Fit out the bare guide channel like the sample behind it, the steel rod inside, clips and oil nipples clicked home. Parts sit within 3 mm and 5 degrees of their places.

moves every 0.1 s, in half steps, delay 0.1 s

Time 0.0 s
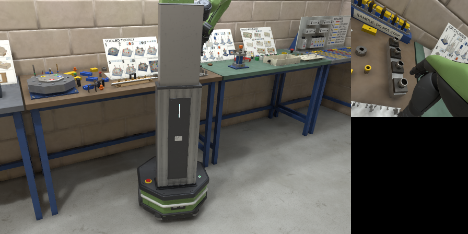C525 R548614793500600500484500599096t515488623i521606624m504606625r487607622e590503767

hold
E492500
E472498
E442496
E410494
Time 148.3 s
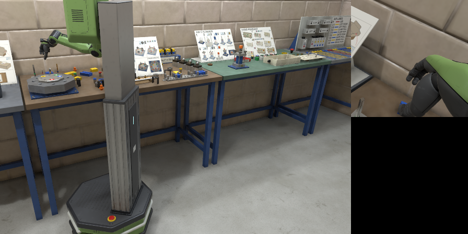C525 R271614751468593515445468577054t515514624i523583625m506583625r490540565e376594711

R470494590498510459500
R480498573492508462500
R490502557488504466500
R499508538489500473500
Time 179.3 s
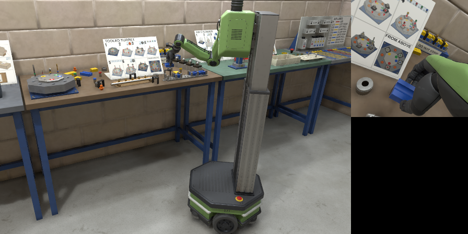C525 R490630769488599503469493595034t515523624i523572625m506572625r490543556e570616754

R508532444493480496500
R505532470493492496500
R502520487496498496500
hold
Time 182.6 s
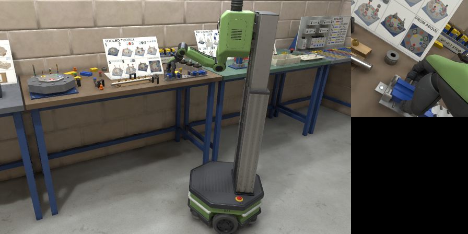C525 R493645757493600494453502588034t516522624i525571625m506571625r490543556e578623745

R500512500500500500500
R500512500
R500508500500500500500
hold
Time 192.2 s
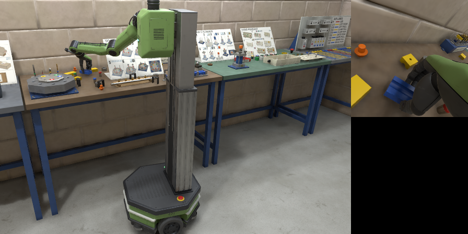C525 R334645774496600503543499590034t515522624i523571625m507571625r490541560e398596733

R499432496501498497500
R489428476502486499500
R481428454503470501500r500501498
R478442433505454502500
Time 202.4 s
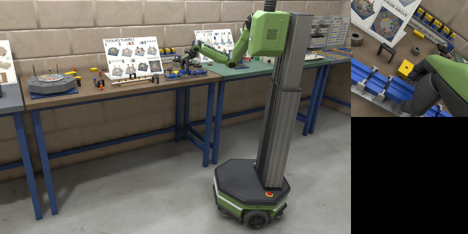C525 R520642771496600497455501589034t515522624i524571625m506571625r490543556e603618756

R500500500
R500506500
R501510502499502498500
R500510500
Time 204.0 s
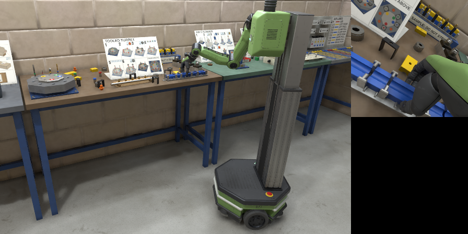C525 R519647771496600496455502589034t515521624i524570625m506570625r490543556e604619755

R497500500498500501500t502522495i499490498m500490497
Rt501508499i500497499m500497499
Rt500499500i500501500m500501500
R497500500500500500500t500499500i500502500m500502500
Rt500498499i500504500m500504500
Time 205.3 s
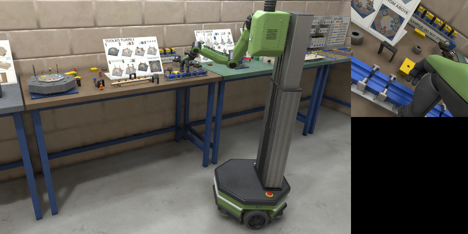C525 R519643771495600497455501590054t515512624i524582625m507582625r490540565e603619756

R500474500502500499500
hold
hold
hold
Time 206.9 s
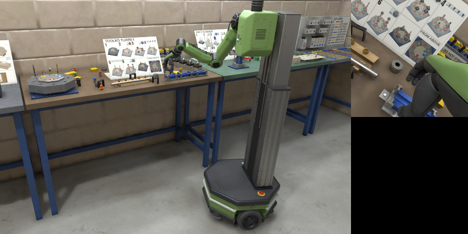C525 R484637752496600497443500582056t515511624i524582625m507582625r490540566e567618749

R499500498 B561503558
B556503553
B548502545
B538502535
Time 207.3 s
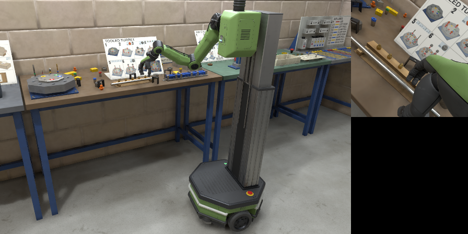C525 R445638722497600496430500571056t515511624i524582625m507582625r490540566e528617734

B526501525
B513501512
R505498505
hold
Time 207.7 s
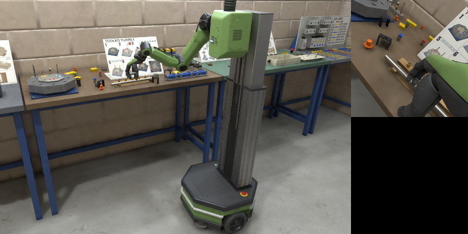C525 R429638706497600497424500566056t515511624i524582625m507582625r490540566e511617725

hold
hold
hold
hold
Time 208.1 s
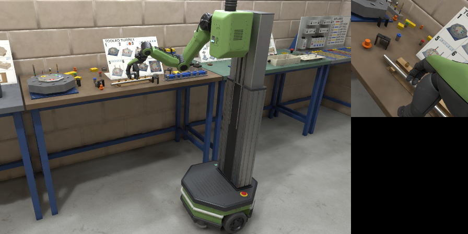C525 R430637707497600496425500566056t515511624i524582625m507582625r490540566e512617725

hold
R501484520503508503500t500502500i500498500m500498500 B500500500
R499472542505516505500t500511500i500490500m500490500
R502472572509530504500t500512500i500488500m500488500
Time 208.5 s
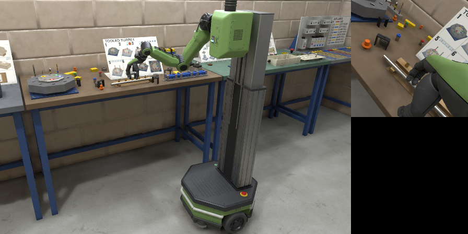C525 R430636708496600497426499567055t515512624i524582625m507581625r490540566e511617726

R507482591509540502500t500511500i500489500m500489500
R510500578508534498500t500503499i500499500m500498499
R511514549505524495500t501511498i499495499m500495498r500501498
R508514523t500500501i500500501m500499500r500500501
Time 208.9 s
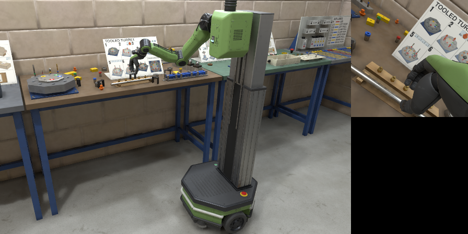C525 R431633724495600504444494583030t515524624i524570625m507569625r490540566e510611735

R502506508501504498500t501507499i500495500m500495500r500500499
R501500502t499498501i501499500m500500501r500500501
hold
R499502498
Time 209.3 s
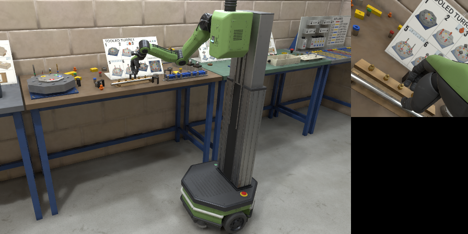C525 R432635727497600505449494586023t515528624i524566625m507566625r490540566e510611735

R497522497498500499500
R495544497495502497500
R495552497495502497500
R498548499496500499500t500503500i500497500m500497500
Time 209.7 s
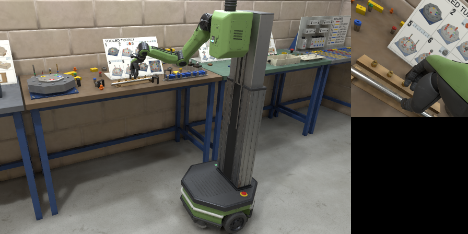C525 R432641727499600503449497586025t515527624i524567625m507567625r490541566e511612734

R500542500496500499500t501505499i499499500m500498500
R500536500t502515496i499494499m499493498r500500498
R500520500t500503499i500499500m500498499r500499500
R499506498500500500500t500509497i499495499m500495498r500500498
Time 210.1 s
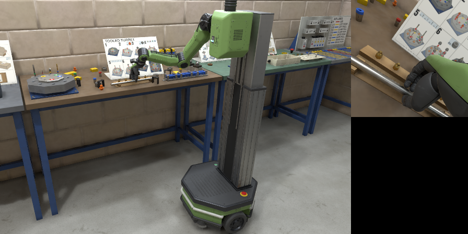C525 R431649727500600500449500586013t516535623i523563625m506562624r490540565e513614733

Rt501510497m500495498r500500497
Rt501513496i499494498m500494498
Rt503522491i499489496m499489495r500500497
R500498500t503525489i499488496m499487495r500500497
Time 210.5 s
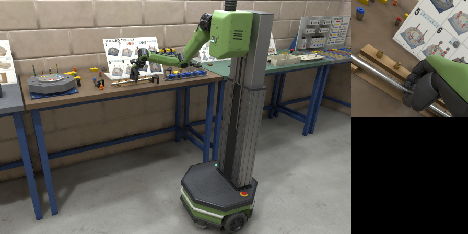C525 R431650727500600500449500586011t516536623i523562624m506562624r490540562e513614732

R500486500t503526488i498487495m499486494
R500470500502500499500t503526488i498486495r500501497
R498450499504500501500t503527488m499485494
R499438498504502501500i498485495r500501498
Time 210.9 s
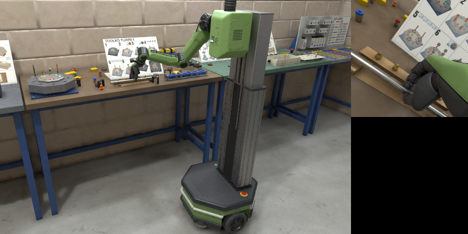C525 R431646727500600501449499586010t516536623i523561624m506561624r490541558e512614733

R501440498504502501500
R501450498t503528487r500501498
R501470498502500499500
hold
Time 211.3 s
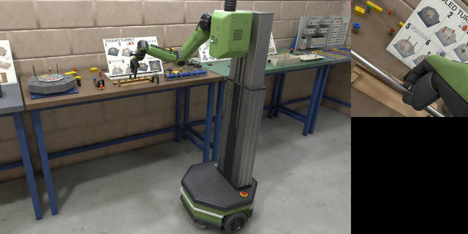C525 R431635727500600504450497587009t516536623i523561625m505560625r490542556e508611734

hold
hold
B497500497
B488500489
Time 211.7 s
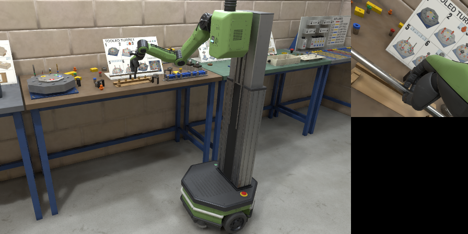C525 R431635727500600504450497587009t516536623i523561625m505560625r490542556e508611734

B475501477
R507492504 B461501466
B451502458
R509492501 B444502452
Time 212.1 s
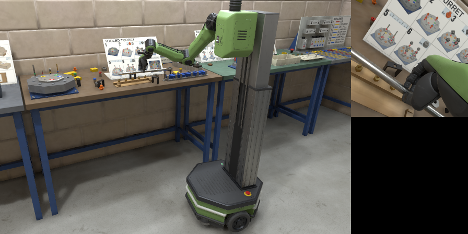C525 R448635743501600504457497590009t516536623i523561625m505560625r490542556e522611741

B439503447
B437503445
Rt501528487m500486493r500501500 B439503445
B444502450
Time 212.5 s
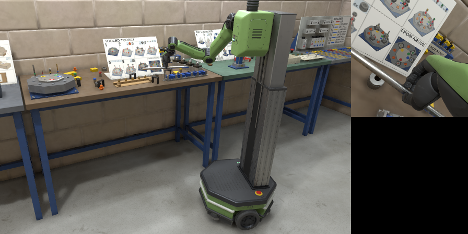C525 R489635771501600504472497596009t516536623i523561625m505560625r490542556e561611757

B452502457
B462501466
B474501477
B488500489
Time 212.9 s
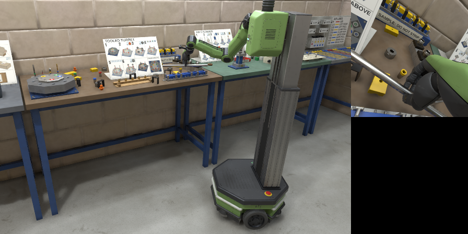C525 R523635787501600504484497599009t515536623i523561625m505560625r490543556e594611765

R493498497
hold
hold
R504494499
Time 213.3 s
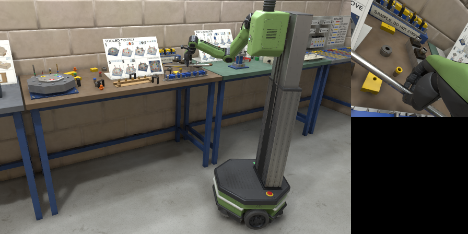C525 R524635788501600503485497599009t515536623i523561625m505560625r490543556e599611766

hold
hold
hold
R494490482500488500500
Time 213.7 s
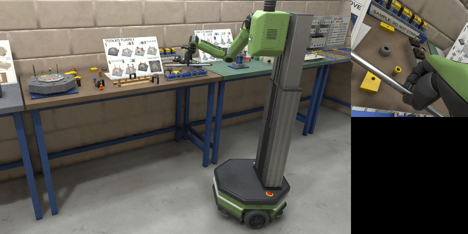C525 R525635788501600504485497599009t515536623i523561625m505560625r490543556e599611766

R493486463502474499500
R491494440500460497500
R490506425498454494500
R495522439497466492500
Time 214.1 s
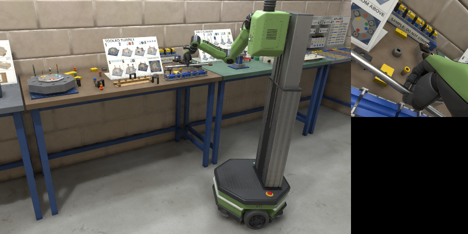C525 R523635779502600504464497593009t515536623i523561625m505560625r490543556e600613764

R498530464494482492500
R500522483
hold
R499496498500500500500
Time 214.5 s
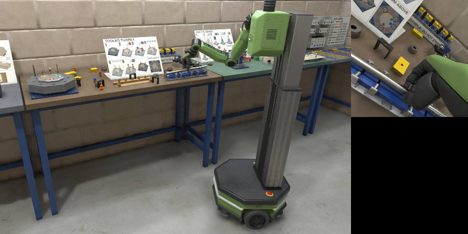C525 R523640773506600501452502588009t515536623i523561625m505560625r490543556e601617759

hold
R500496497
R500500497501500504500
R499502496500500507500
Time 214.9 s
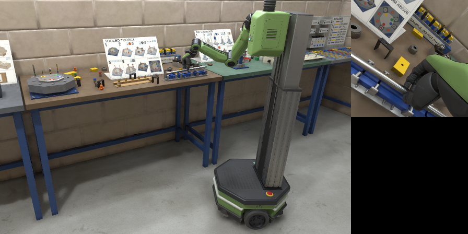C525 R523640772506600501452502588009t515536623i523561625m505560625r490543556e601617759

R498504497499500506500
R498504497
R497506500
R498504501
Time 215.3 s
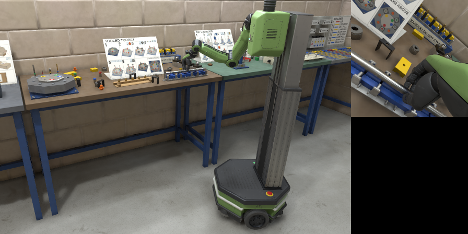C525 R522642772503600501452500588009t515536623i523561625m505561625r490543556e603618759

R502502499
R504502495497500500500
R502502496
R499502498500500500500
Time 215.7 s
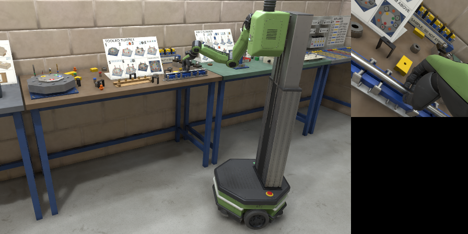C525 R523643772503600500452501588009t515536623i523561625m505560625r490543556e603618759

R498502501500500500500
R500502500
hold
R502498496
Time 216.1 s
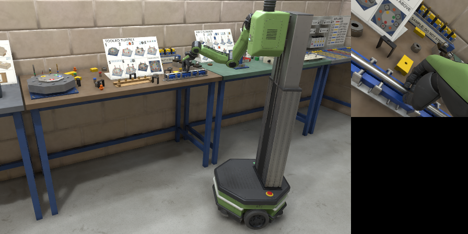C525 R522644772503600500452501588009t515536623i523561625m505561625r490543556e603618758

hold
hold
R502502499
R502508499499502498500t502522491i499490496m500488494
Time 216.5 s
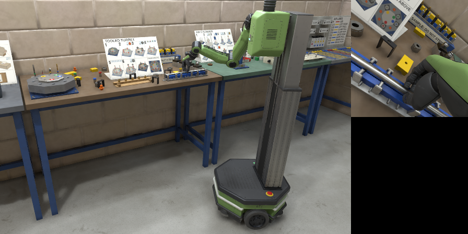C525 R522644772503600500452501588009t515536623i523561625m505560625r490543556e604618758

Rt500508497i500497499m500496498
Rt500499500i500501500m500501500
Rt500498500i500502501m500502500
Rt500494501i500505501m500505501
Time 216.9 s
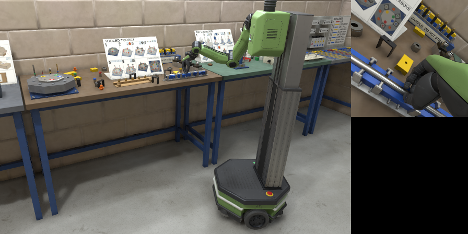C525 R522644772503600500453502588008t515538623i523560624m506560624r490543556e603618758

Rm500503500
R502504499t500495500i500507501m500504500
R500486500502500499500t500494500i501509501m500504500r500498504
R498460501503500500500t500495501i501510501r500499505
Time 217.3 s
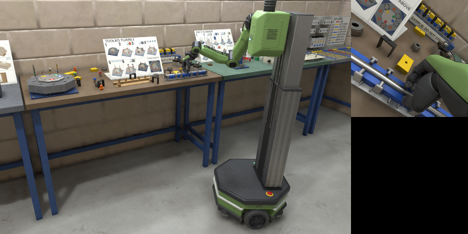C525 R523644772503600500453502588019t515531623i523564625m506565625r490543556e603618758

R487430499506498505500t500497501i501503500r500499505
R470412497507494512500i500498501r500499505
R447412492505490516500i500497500r500499505
R426422487499488516500r500499504
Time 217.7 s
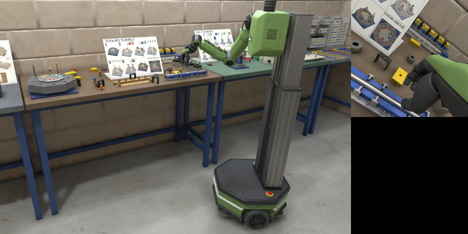C525 R518629772497600504451495587026t515527624i524569626m506567625r490541563e599616760

R413442482493488510500
R411462481491488504500
R433490482492490499500
R459512488492494496500
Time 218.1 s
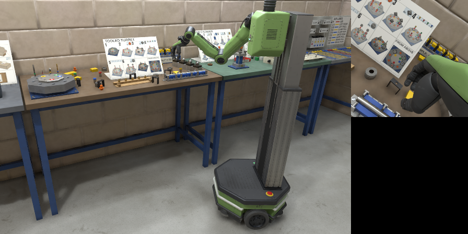C525 R500618768491600498443497582026t515527624i524568625m506567625r490540566e582611754

R482514493t500499500
hold
R502500499500500500500
hold
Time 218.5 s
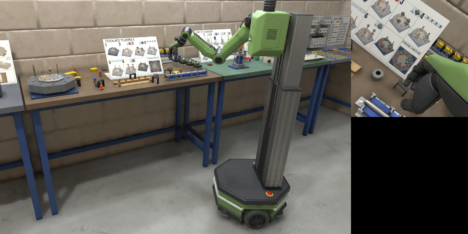C525 R496620766493600495442500581027t515526624i524568625m506567625r490540566e578610751

hold
R500500500 B504500501
B510500502
B517500503
B524500504
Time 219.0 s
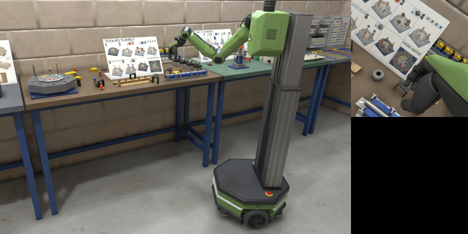C525 R495620766493600495442500581027t515526624i524568625m506567625r490540566e576610751

B531500505
B538500506
B544500506
B549500507
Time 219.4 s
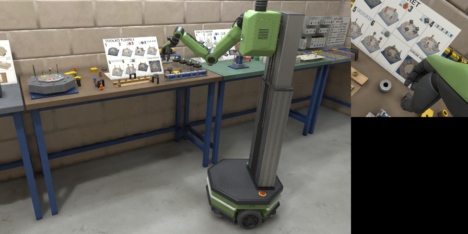C525 R481620765493600495441500581027t515526624i524568625m506567625r490540566e562610750

B554501508
B559501509
B563501507
B567500507
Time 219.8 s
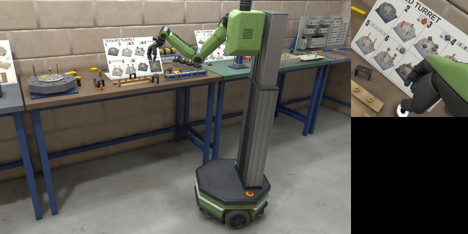C525 R455620760493600495439500579027t515526624i524568625m506567625r490540566e537610748

B569500508
B571501510
B572501511
B573501509
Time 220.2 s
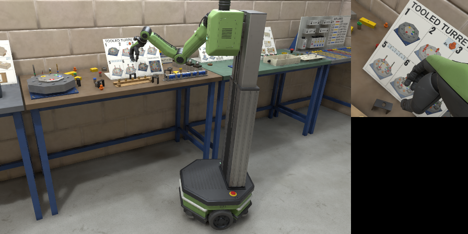C525 R423620756493600495437500578027t515526624i524568625m506567625r490540566e506610745

B573501508
B572501509
B570500508
B568500508
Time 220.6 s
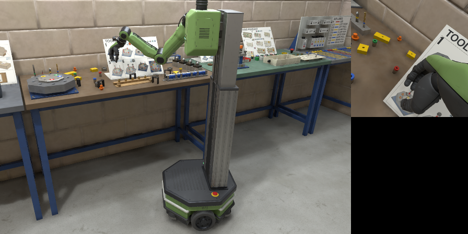C525 R389620749494600494435500576027t515526624i524568625m506567625r490540566e472610741

B565501509
B562501509
B558500507
B553500506
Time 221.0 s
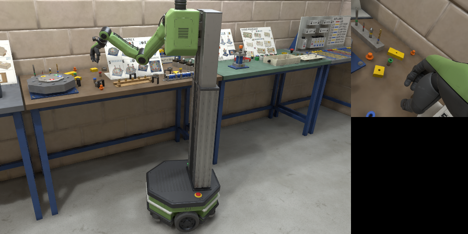C525 R359620742494600494433500574027t515526624i524568625m506567625r490540566e442610736

B547500507
B542500506
B536500505
B529500504
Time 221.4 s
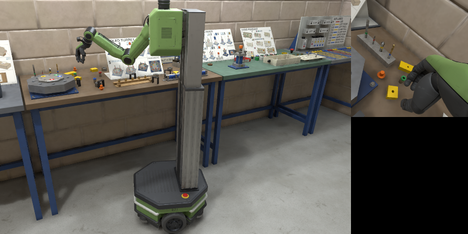C525 R337620737494600494431500573027t515526624i524568625m506567625r490540566e420610732

B522500503
B515500502
B508500501
hold
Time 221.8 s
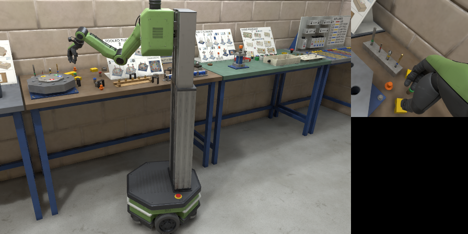C525 R326620734494600494431500572027t515526624i524568625m506567625r490540566e409610730

hold
hold
hold
hold
